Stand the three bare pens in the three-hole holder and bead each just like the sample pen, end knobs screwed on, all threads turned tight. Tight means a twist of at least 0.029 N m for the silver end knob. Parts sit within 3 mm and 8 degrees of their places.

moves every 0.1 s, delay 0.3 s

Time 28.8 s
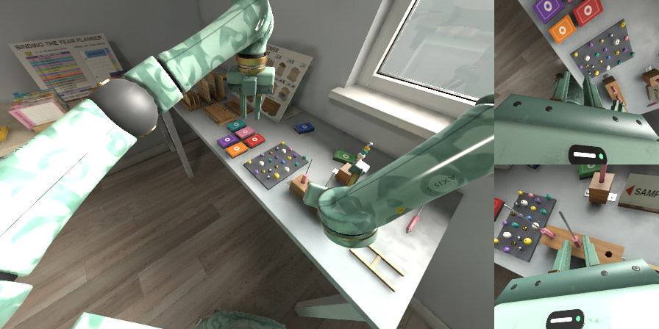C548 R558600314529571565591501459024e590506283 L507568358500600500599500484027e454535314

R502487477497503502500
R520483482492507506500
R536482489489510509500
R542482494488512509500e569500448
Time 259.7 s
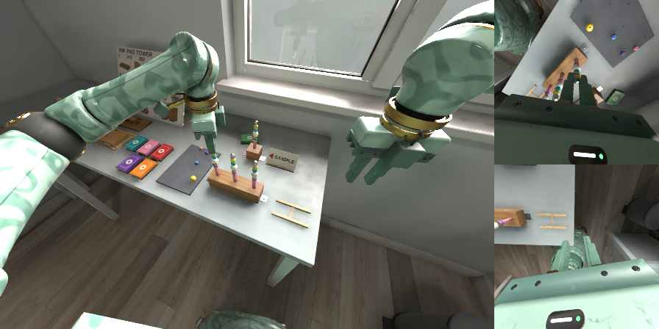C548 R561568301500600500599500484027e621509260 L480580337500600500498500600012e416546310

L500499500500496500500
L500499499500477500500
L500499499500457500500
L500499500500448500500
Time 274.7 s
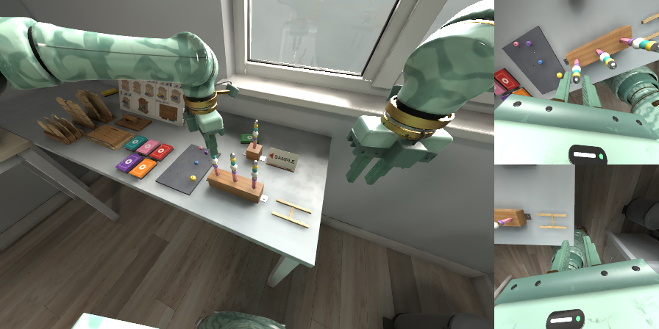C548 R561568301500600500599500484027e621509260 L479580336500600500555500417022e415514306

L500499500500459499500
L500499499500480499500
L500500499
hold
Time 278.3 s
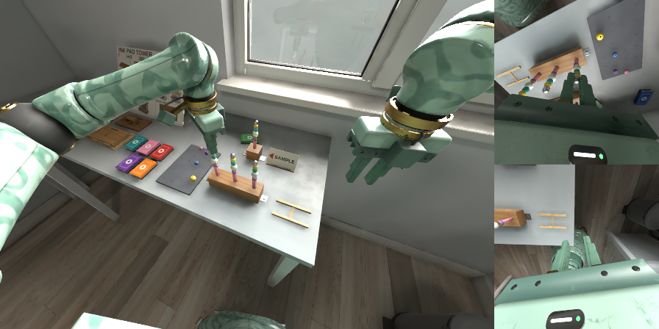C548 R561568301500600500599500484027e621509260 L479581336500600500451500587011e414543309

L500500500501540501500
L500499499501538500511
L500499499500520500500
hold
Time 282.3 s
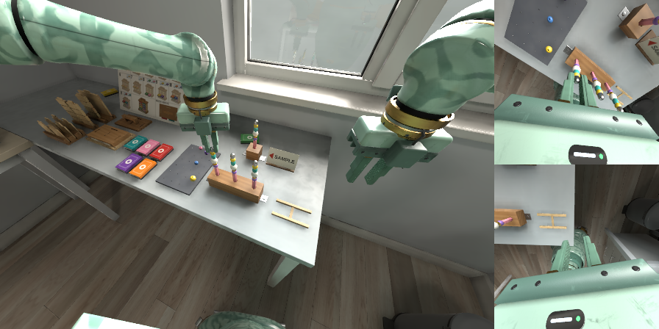C548 R561568301500600500599500484027e621509260 L479580336500600500600500502012e418505303

L500500500500550501500
L500500499500552501500
L500500499500553500500
L499499500500552500500
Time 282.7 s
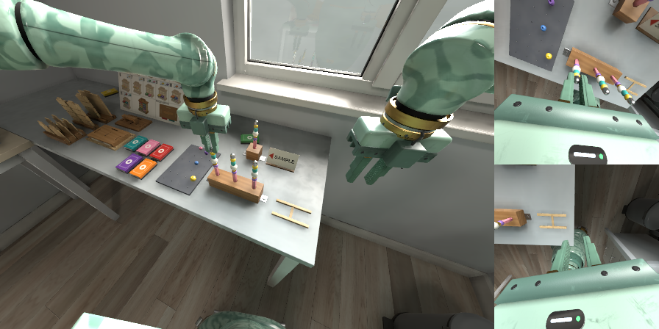C548 R561568301500600500599500484027e621509260 L479581337500600500595500469012e417508304

L499499500500552501500
L500500499501553501500
L501500499501553500500
L500500500501552500500
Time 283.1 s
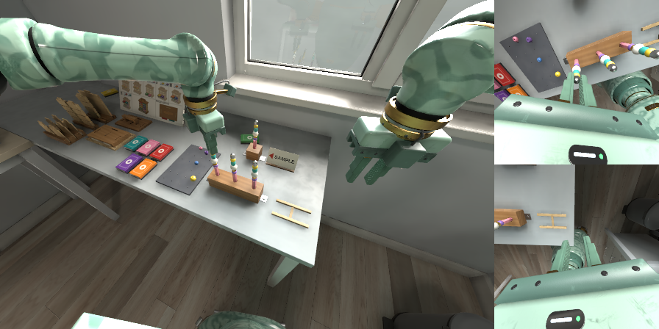C548 R561568301500600500599500484027e621509260 L479581337500600500536500407012e414518306

L500499500501552501500
L500499499501552501500
L500500499500553501500
L500500499500551500500
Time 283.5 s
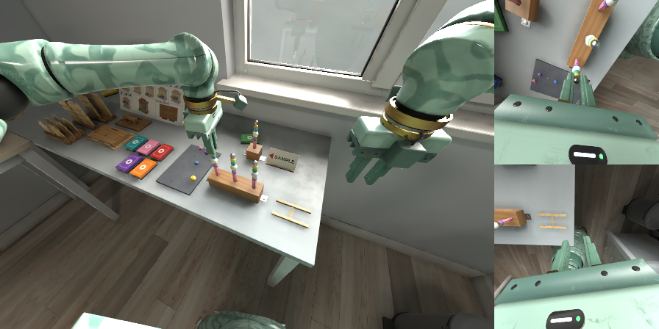C548 R561568301500600500599500484027e621509260 L480581336500600500468500405012e413523307

L500500499500544500500
L500500500500535500500
L500500500500532500500
L500500499501531500500
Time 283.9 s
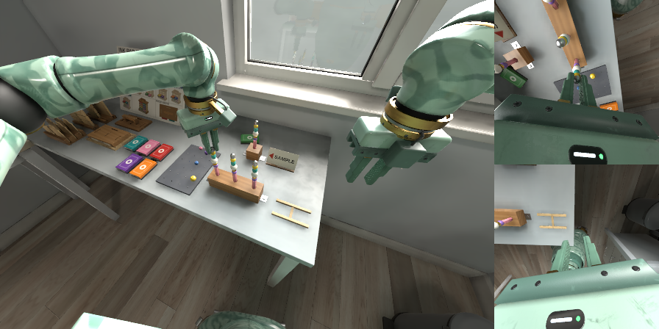C548 R561568301500600500599500484027e621509260 L480581336500600500410500456012e413530308

L500500499501530501500
L500500500500531501500
L500499500500531500500
L500499499500531500500
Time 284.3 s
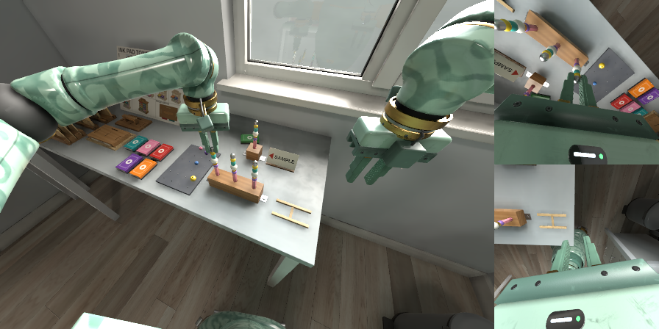C548 R561568301500600500599500484027e621509260 L480581336500600500400500505012e413535309

L500499499501530500500
L500500499501531500500
L500500500500531500500
L500500500500530501500
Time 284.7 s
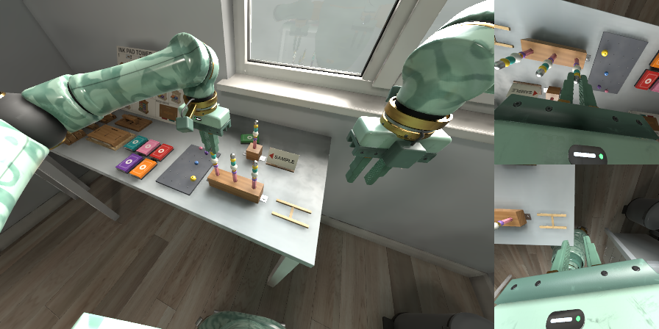C548 R561568301500600500599500484027e621509260 L480581336500600500416500555012e414540309

L500500499500530501500
L500500499500529500500
L500500500500522500500
L500500500500515500500
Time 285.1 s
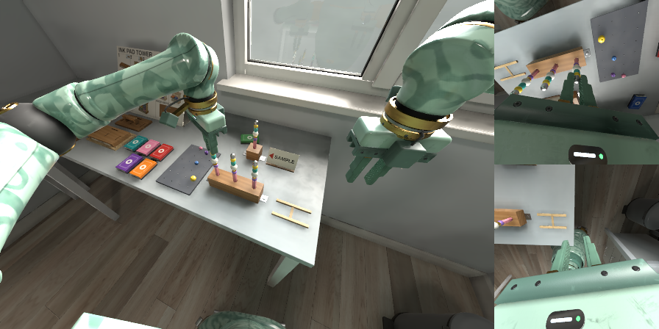C548 R561568301500600500599500484027e621509260 L480581336500600500449500586011e415544309

L500500500500511500500
L500500499500510500500
L500500499500510500500
L500499500500497500500
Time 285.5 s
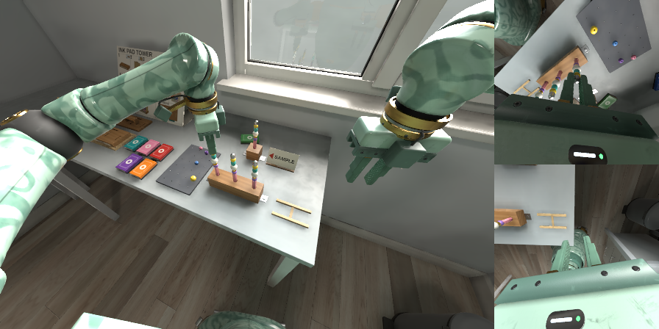C548 R561568301500600500599500484027e621509260 L480581336500600500476500597011e416546309

hold
hold
hold
hold
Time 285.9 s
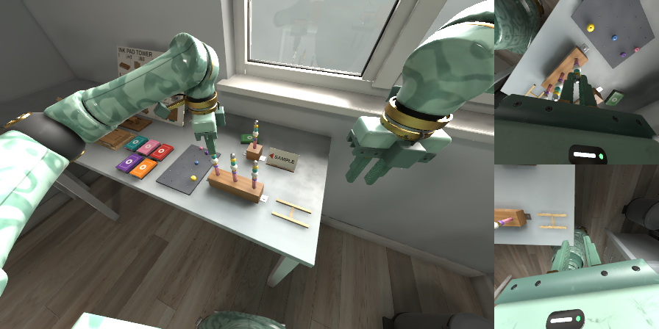C548 R561568301500600500599500484027e621509260 L480581336500600500483500599011e416546309

L500499499500493500500
L501499498500486500500
L501500498500490500500
L500499499500497500517
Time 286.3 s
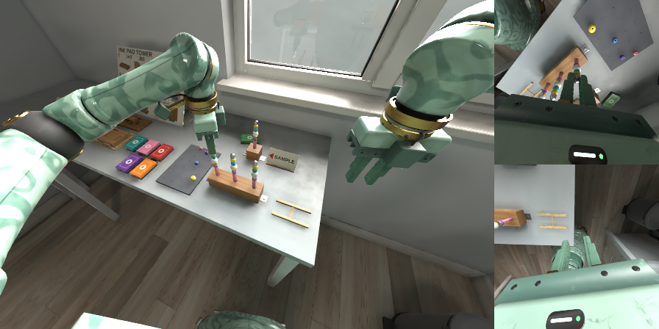C548 R561568301500600500599500484027e621509260 L480581336500600500476500597011e416545309

hold
hold
L500500499
L500498499
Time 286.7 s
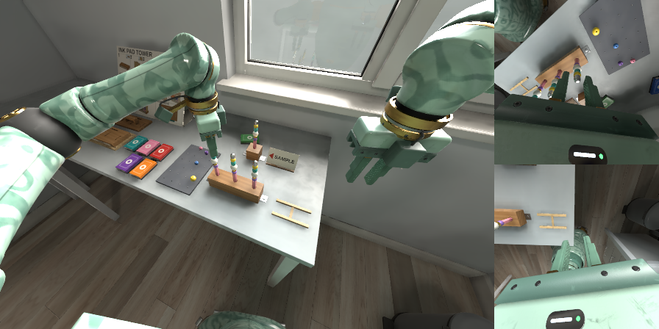C548 R561568301500600500599500484027e621509260 L480581336500600500468500595028e415544309

L499490499
L496480498500500500503
L487474493
L476472487500500500504
L467477483
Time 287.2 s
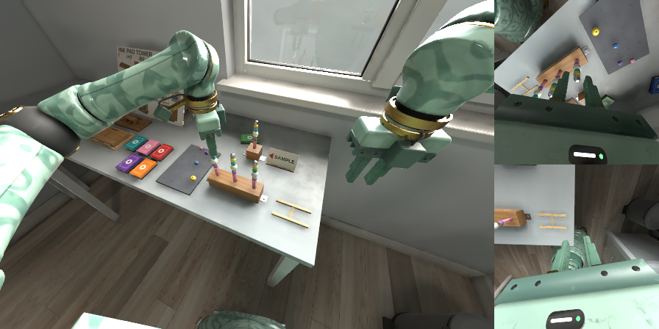C548 R561568301500600500599500484027e621509260 L479578336500600500468500595031e415541309

L464484482500500500503
L465487483e467488479
L469489485e471487479
L477492488
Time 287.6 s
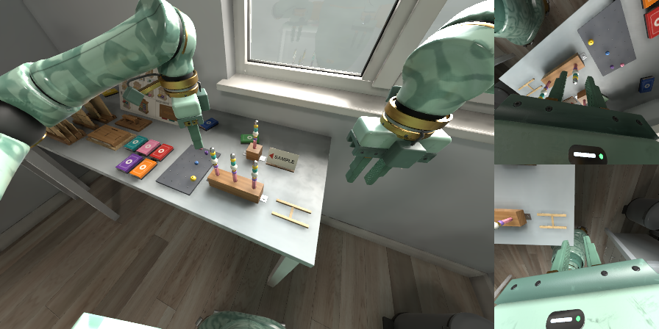C548 R561568301500600500599500484027e621509260 L470568332500600500468500595035e406535306

L485494492
L493497496
hold
hold
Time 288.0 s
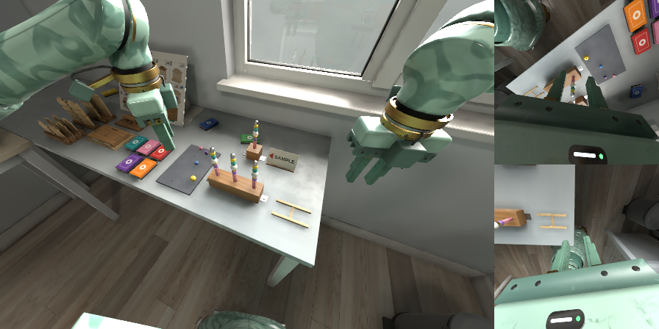C548 R561568301500600500599500484027e621509260 L458564326500600501468500595038e394531298

hold
hold
hold
hold
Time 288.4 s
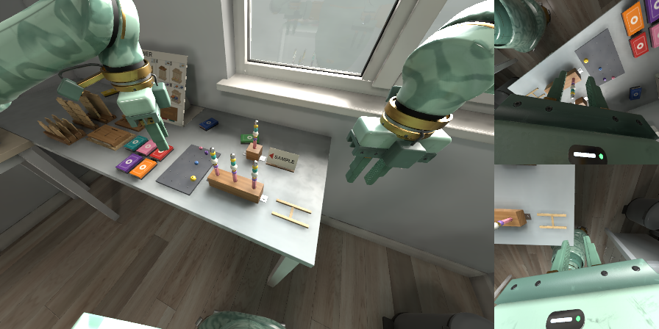C548 R561568301500600500599500484027e621509260 L456563325500600500468500595038e393530296

hold
hold
hold
hold
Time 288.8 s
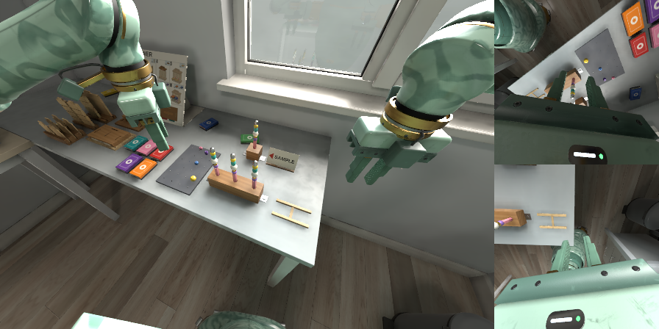C548 R561568301500600500599500484027e621509260 L456563325500600500468500595038e393530296

hold
hold
hold
hold
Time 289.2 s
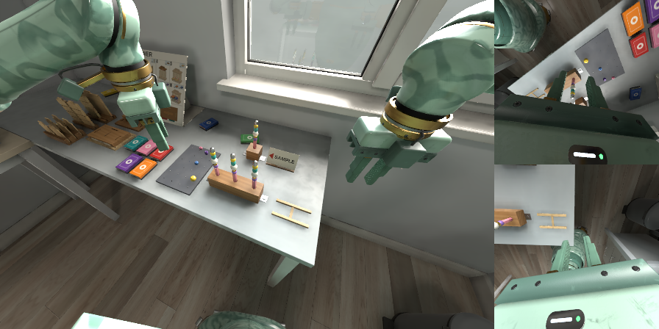C548 R561568301500600500599500484027e621509260 L456563325500600500468500595038e393530296

done
